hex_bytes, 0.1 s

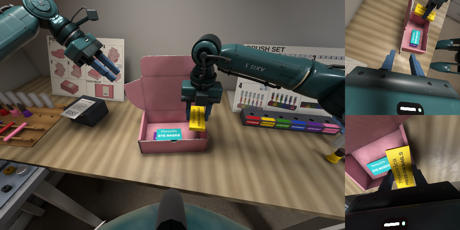R 83 315 343, 1 100 -1, 100 -1 -10, 49. L -192 203 426, 61 79 1, 4 -2 -100, 40. Base. Head 0 42. Camera 1220, 0 67 74, 100 0 0

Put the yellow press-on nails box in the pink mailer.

8106CF82B7FC7F978B9CF800800800800800800A3A800800800800800
